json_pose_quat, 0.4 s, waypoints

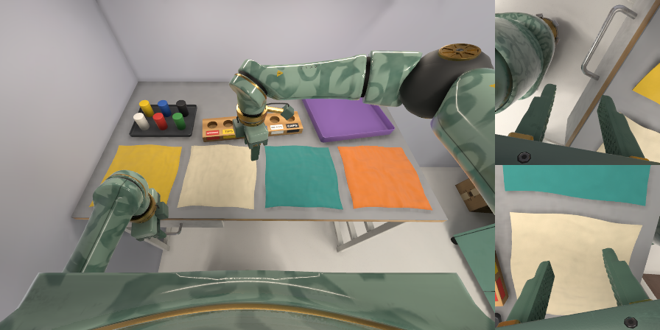R 466 -11 963, 0 0 -100, -96 -29 0, 52. L 275 242 857, -1 1 -100, 97 23 -1, 45. Base. Head 0 57. Camera 117 -1 1417, 54 0 -84, 0 -100 0
{"right": {"position": [0.466, -0.011, 0.963], "rotation": [0.001, 0.803, -0.596, 0.003], "gripper": 0.052}, "left": {"position": [0.275, 0.242, 0.857], "rotation": [0.006, -0.621, -0.784, 0.001], "gripper": 0.045}, "base": [0.000, 0.000, 0.000], "head": [0.000, 1.001]}

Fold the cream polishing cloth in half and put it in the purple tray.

{"right": {"position": [0.468, -0.007, 0.883], "rotation": [0.002, 0.707, -0.707, 0.004], "gripper": 0.044}, "left": {"position": [0.424, 0.203, 0.870], "rotation": [-0.004, -0.709, -0.705, -0.002]}}
